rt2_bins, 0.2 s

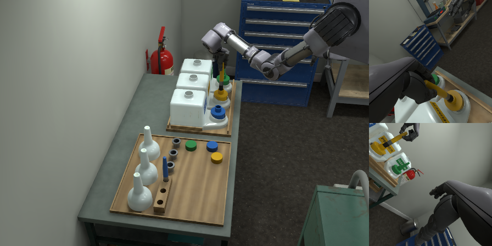R 309 -300 235, 56 -32 -77, 83 26 49, 96, tips 15 -12 123, 26 105 124, 5 106 125, -16 106 122, -40 102 103. L 576 71 253, 1 -3 -100, -17 98 -3, 11, tips 15 -34 124, 22 -61 126, 5 -59 125, -12 -42 56, -28 -40 51. Base. Camera -324 1445 1234, 50 -59 -63, -77 -63 -1

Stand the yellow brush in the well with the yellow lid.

0 128 128 128 128 128 128 0 128 128 128 128 128 128 128 128 128 128 128 128 128 128 128 128 128 118 128 128 128 255 128 128 128 128 128 128 128 128 128 128 128 128 128 128 128 128 128 128
